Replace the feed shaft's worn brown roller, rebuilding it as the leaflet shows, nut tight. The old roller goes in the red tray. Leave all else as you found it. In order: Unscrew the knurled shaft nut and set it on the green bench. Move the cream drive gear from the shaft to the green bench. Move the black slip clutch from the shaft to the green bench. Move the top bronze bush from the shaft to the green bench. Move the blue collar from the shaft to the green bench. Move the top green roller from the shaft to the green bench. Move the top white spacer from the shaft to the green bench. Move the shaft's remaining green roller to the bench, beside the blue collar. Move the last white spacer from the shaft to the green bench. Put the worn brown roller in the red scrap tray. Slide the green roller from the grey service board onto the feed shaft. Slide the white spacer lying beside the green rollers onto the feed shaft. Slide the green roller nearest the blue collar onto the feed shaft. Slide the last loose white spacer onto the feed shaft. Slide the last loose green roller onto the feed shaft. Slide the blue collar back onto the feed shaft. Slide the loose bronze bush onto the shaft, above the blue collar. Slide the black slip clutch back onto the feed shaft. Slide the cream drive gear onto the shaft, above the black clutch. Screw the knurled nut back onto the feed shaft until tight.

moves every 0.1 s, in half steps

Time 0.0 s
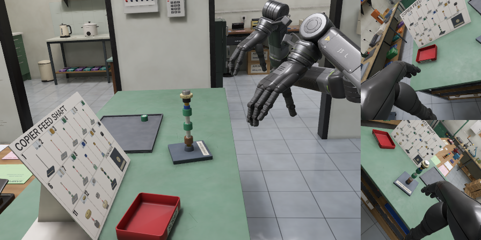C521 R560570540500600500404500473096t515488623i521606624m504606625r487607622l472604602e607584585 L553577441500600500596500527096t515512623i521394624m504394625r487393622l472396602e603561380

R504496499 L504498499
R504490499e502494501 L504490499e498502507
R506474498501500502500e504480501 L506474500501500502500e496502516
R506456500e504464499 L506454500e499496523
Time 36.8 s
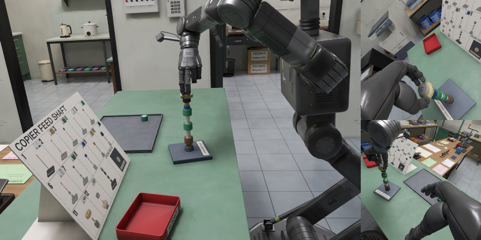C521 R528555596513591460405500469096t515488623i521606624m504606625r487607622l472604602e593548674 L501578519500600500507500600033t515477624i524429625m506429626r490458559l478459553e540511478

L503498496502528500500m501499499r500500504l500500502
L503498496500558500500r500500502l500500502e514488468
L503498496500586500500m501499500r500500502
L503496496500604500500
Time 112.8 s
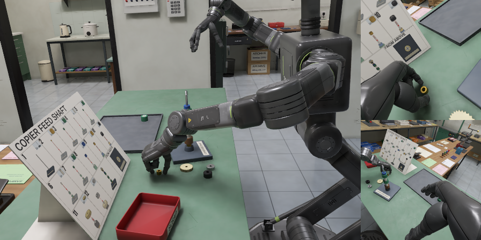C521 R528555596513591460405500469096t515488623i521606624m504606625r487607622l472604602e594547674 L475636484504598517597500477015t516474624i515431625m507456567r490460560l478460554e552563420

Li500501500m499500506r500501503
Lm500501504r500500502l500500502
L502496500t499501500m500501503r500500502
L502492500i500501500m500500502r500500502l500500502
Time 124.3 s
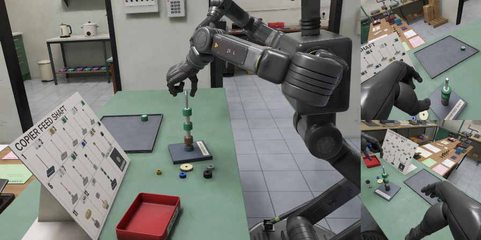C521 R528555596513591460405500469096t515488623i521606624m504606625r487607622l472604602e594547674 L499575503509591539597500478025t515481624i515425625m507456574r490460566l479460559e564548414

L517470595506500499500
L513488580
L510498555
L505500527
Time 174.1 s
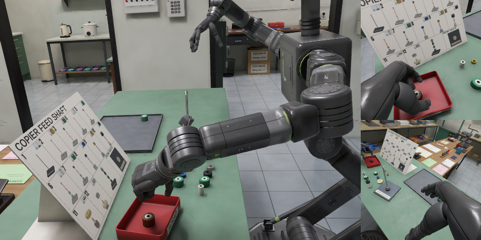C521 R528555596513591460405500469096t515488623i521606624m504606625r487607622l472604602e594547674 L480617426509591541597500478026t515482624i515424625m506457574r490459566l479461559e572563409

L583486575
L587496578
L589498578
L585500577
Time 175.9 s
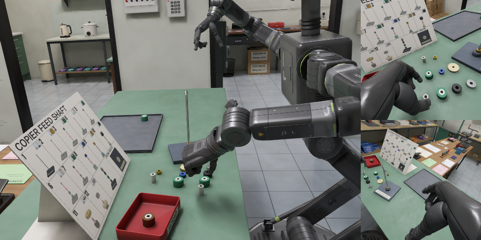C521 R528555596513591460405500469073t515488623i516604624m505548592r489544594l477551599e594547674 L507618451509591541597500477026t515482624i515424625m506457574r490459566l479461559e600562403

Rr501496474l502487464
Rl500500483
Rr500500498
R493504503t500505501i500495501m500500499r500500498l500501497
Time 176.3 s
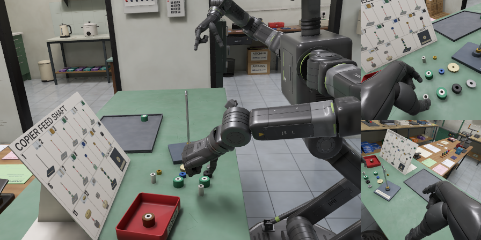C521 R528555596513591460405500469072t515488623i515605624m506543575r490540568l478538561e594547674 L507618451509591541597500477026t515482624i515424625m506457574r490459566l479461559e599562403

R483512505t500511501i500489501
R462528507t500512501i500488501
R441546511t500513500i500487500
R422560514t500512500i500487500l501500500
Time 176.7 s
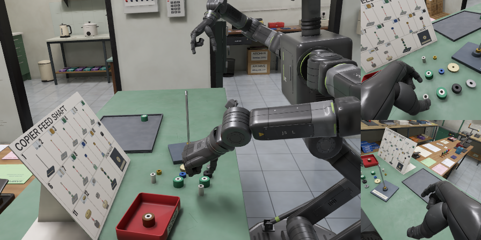C521 R522560597513591460405500469051t515501624i515591625m506544574r490540566l478539560e591548673 L507618451509591541597500477026t515482624i515424625m506457574r490459566l479461559e600562403

R415568516t500513500i500487500
R413570516t500503500i500498500
R413572518t500514499i500487499m500500499r500500499l500500499
R411570516t500501500i500498500m499500500r500501500l500500499
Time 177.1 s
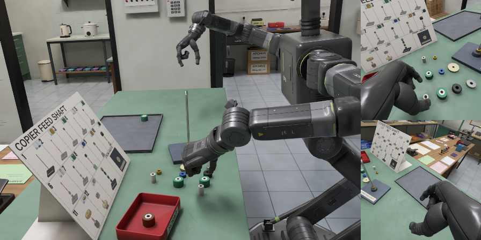C521 R505573600513591460405500469034t515512624i515580625m506544574r490540566l479539560e583552671 L507618451509591541597500477026t515482624i515424625m506457574r490459566l479461559e600562403

R411570516t500503500i500497500m500500501r500501500l500499500
R413570516t501509499i501491499m500500499l501500500e448516476
R413570518t502527494i503473493m501500497r500500497l500501498
R415568516t500502500i500499500m501500500r500499500l500501500
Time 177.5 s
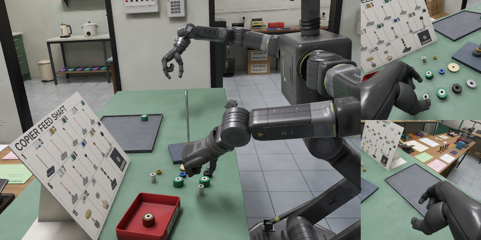C521 R490585602514591460405500469021t516521624i516570625m506544574r490541566l479539559e573556666 L507618451509591541597500477026t515482624i515424625m506457574r490459566l479461559e600563403

R413568516t499491501i498512502m500500502l500500501
R413568516r500500502
R413568516t499493501
R415570516
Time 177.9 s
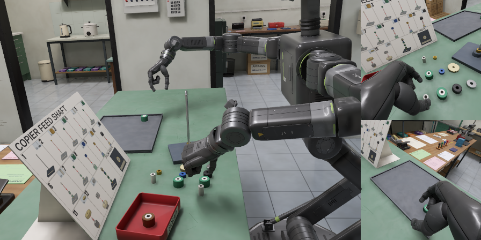C521 R471601606513591460405500469027t515518624i515576625m506544575r490540566l479539560e561562658 L507618451509591541597500477026t515482624i515424625m506457574r490459566l479461559e600563403

R413568516e433532434
R422572516e438532431
R437580512
R461578511
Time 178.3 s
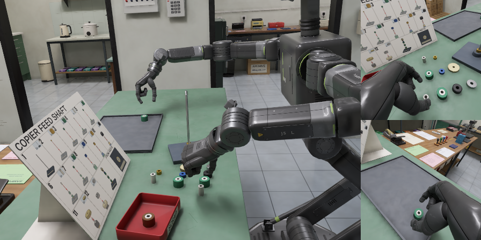C521 R456616608513591460405501469028t515517624i515576625m506544575r490540566l479539560e549569646 L507618451509591541597500477026t515482624i515424625m506457574r490459566l479461559e600563403

R482558507
R497534506
R502514502
R502502502500500500500
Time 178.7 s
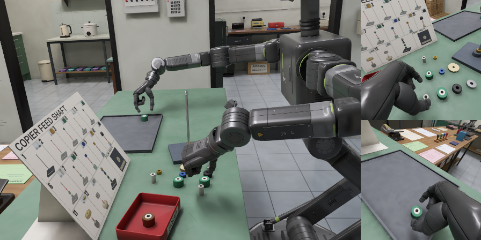C521 R454624609513591460405500469028t515517624i515576625m506544575r490540566l479539560e547574642 L507618451509591541597500477026t515482624i515424625m506457574r490459566l479461559e600563403

hold
hold
R498506498
R495514495
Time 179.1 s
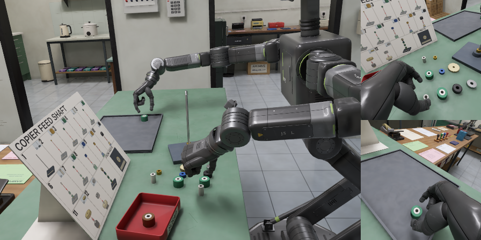C521 R453625609513591460405500469028t515517624i515576625m506544575r490540566l479539560e546574641 L507618451509591541597500477026t515482624i515424625m506457574r490459566l479461559e600563403

R493528495
R493534497
R496534499
R500526500
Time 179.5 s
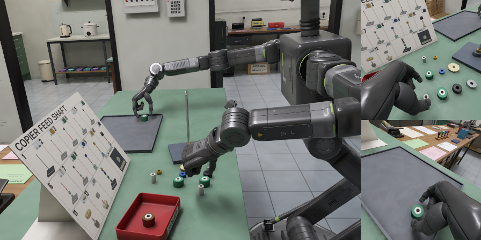C521 R452631608513591460405500469028t515517624i515576625m506544575r490540566l479539560e544578636 L507618451509591541597500477026t515482624i515424625m506457574r490459566l479461559e600563403

R502514502
hold
hold
Rt500504500i500497500
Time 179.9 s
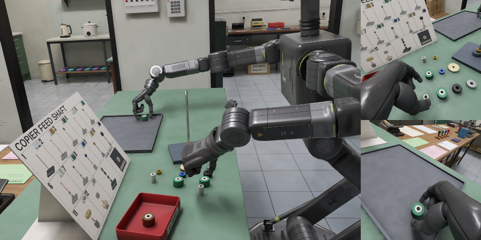C521 R452633608513591460405500469028t515517624i515576625m506544575r490540566l479539560e544579636 L507618451509591541597500477026t515482624i515424625m506457574r490459566l479461559e600563403

Rt500509500i500492500
Rt500502500i500496500
Rt501506499i501494499m500500499r500500499l500500499
Rt500501500i500498500r500500499l500499500
Rt500504500i500496500r500499500
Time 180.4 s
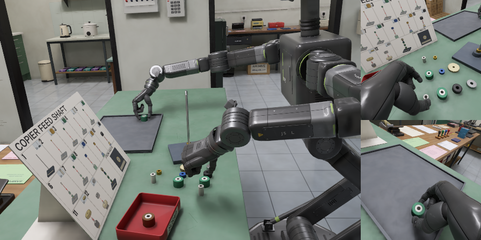C521 R451633608513591460405500469017t515524624i515569625m506543574r490540566l478539560e544579636 L507618451509591541597500477026t515482624i515424625m506457574r490459566l479461559e600563403

Rt500503500
Rt500501500i500496500m500500501
Rt500505499i500495499m499500500r500501499l501501499
Rt501510498i501490498m500500497r500500498l501501498
Rt501515496i502487496r500500497l501500497
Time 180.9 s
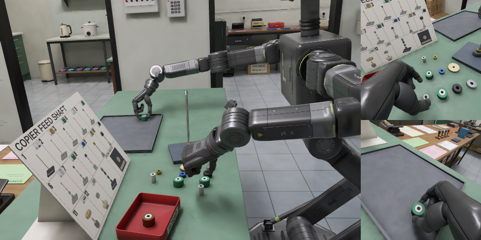C521 R451633608513591460405500469015t515525624i515567625m506543573r490540565l479539559e544579636 L507618451509591541597500477026t515482624i515424625m506457574r490459566l479461559e600563403

Rm500500497r500500497l501500497
Rt501515496i502486496m500500497r500500497
Rt501514497m500500497r500500497l501500497
Rm500500497r500500497
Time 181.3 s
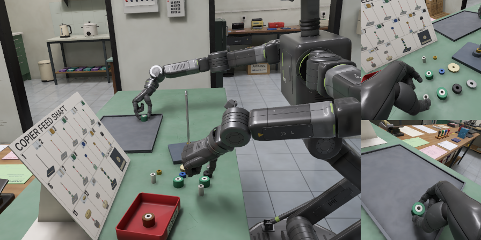C521 R451633608513591460405500469014t515526624i515567625m506544568r490540561l480539555e544579636 L507618451509591541597500477026t515482624i515424625m506457574r490459566l479461559e600563403

Rm500500497r500500497l500500498
hold
Rm500500497r500501498l500501498
R501498504
hold
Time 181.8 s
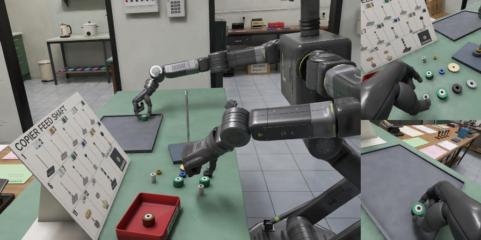C521 R451633608513591460405500469014t515526624i515567625m506544564r491540558l479540552e544579636 L507618451509591541597500477026t515482624i515424625m506457574r490459566l479461559e600563403

Rm500501498r499501499l500501499
hold
hold
R504482503t502514496m500501500r500501499l500501499
R504460501
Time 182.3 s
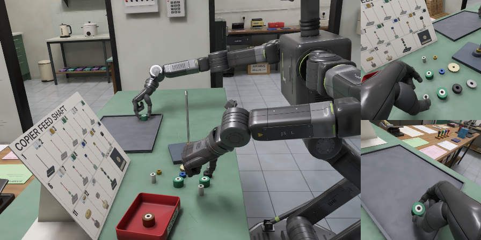C521 R451632608513591460405500469015t515526624i515567625m506545563r490541557l479541551e544579636 L507618451509591541597500477026t515482624i515424625m506457574r490459566l479461559e600563403

R507426493e509458528
R514402480r500502499
R527400456
R539412432
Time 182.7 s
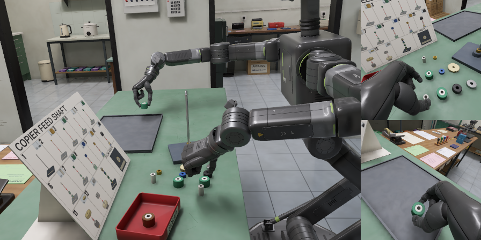C521 R455615603513591460405500469015t515526624i515567625m506545563r490543556l478542551e547570643 L507618451509591541597500477026t515482624i515424625m506457574r490459566l479461559e600563403

R549426416
R552432408e518454524
R554438407e512452514
R557438405e509450508
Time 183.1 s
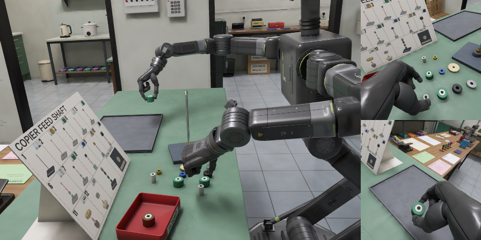C521 R463604587513591460405500469015t515526624i515567625m506545563r490543556l478542551e551561648 L507618451509591541597500477026t515482624i515424625m506457574r490459566l479461559e600563403

R556440407
R554438407
R554438407
R554438407
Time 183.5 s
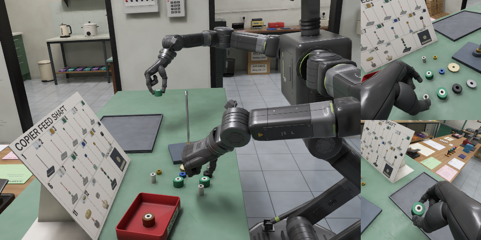C521 R475591566513591460405500469015t515526624i515567625m506545563r490543556l478542551e551552647 L507618450510591541597500477026t515482624i515424625m506457574r490459566l479461559e599563403

R554440407e487450471
R554440407e488446467
R554440407e487446461
R555440405e486446455
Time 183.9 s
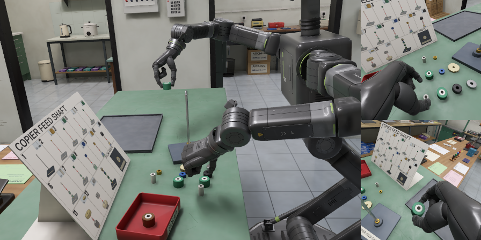C521 R484581550513591460405500469015t515526624i515567625m506545563r490543556l478542551e548542641 L507618451509591541597500477026t515482624i515424625m506457574r490459566l479461559e600563403

R555450405
R558458401
R558472399
R557484403
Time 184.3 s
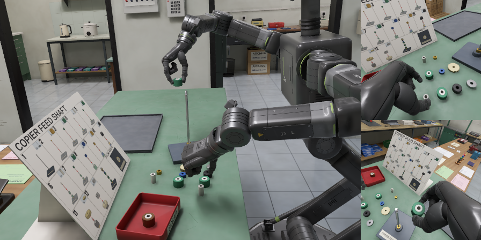C521 R496573528513591460405500469015t515526624i515567625m506545563r490543556l478542551e545534630 L507618450509591541597500477026t515482624i515424625m506457574r490459566l479461559e600563403

R545496423e487472442
R532500449
R517502477
R507500493
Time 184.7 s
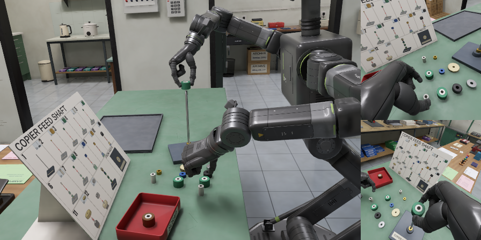C521 R501573519513591460405500469015t515526624i515567625m506545563r490543556l478542551e543530622 L507618450509591541597500477026t515482624i515424625m506457574r490459566l479461559e599563403

hold
hold
hold
R497496518
R491494535
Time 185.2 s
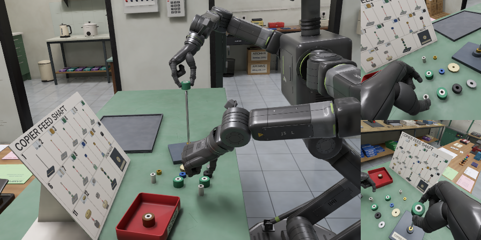C521 R501573519513591460405500469015t515526624i515567625m506545563r490543556l478542551e543530622 L507618451509591541597500477026t515482624i515424625m506457574r490459566l479461559e600563403

R487492548
R487492546
R492494529
R498496512
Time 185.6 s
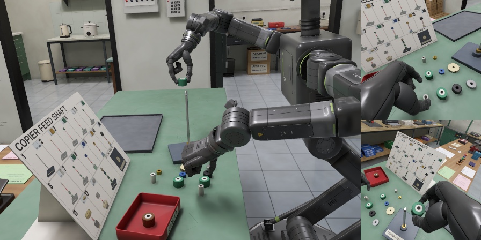C521 R498572527513591460405500469015t515526624i515567625m506545563r490543556l478542551e545532628 L507618451509591541597500477026t515482624i515424625m506457574r490459566l479461559e599563403

R502498502
hold
hold
hold
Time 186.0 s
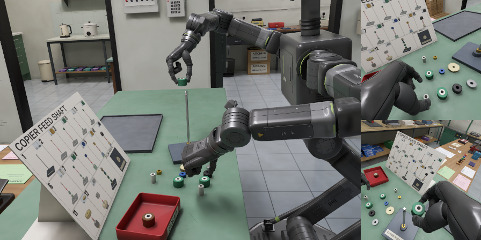C521 R498572527513591460405500469015t515526624i515567625m506545563r490543556l478542551e545532629 L507618450509591541597500477026t515482624i515424625m506457574r490459566l479461559e600563403

hold
hold
R502498502
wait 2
R507500487
R512502472
R516504458
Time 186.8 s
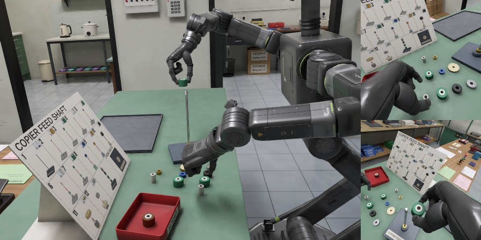C521 R499572526513591460405500469015t515526624i515567625m506545563r490543556l478542551e544532627 L507618451509591541597500477026t515482624i515424625m506457574r490459566l479461559e600563403

R514502460e492486466
R511502474
hold
hold
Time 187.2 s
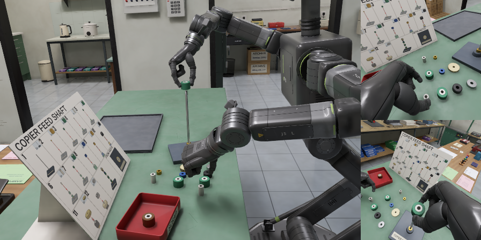C521 R501573519513591460405500469015t515526624i515567625m506545563r490543556l478542551e543530622 L507618450509591541597500477026t515482624i515424625m506457574r490459566l479461559e599563403

hold
hold
R500498500
R500500498
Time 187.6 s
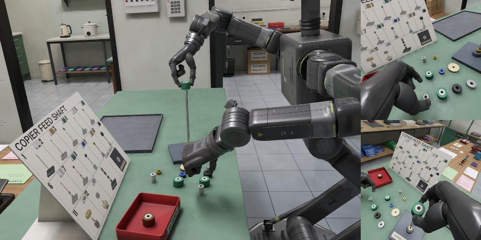C521 R501573519513591460405500469015t515526624i515567625m506545563r490543556l478542551e543530622 L507618451509591541597500477026t515482624i515424625m506457574r490459566l479461559e600563403

R502504498
R502508500
R502512502
R502512502
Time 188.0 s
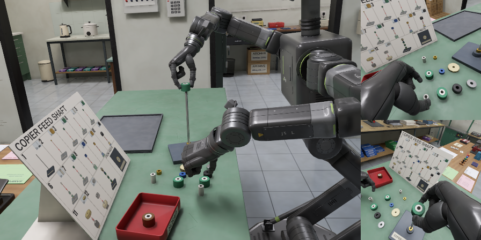C521 R501575519513591460405500469015t515526624i515567625m506545563r490543556l478542551e543531622 L507618450509591541597500477026t515482624i515424625m506457574r490459566l479461559e600563403

R502508502
hold
hold
hold
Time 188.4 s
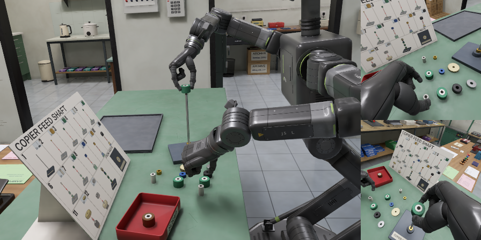C521 R501576519513591460405500469015t516526624i515567625m506545563r490543556l478542551e543531622 L507618451509591541597500477026t515482624i515424625m506457574r490459566l479461559e600563403

R502514502
R502536502
R502570502
R500592502e484542499
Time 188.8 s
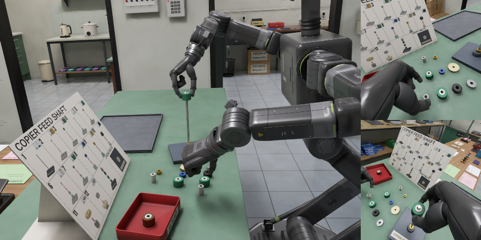C521 R501583519513591460405500469015t516526624i515567625m506545563r490543556l478542551e541534622 L507618450509591541597500477026t515482624i515424625m506457574r490459566l479461559e600563403

R501612504e481550494
R500616502e481556492
R502620502e481568494
R500614502e483570493
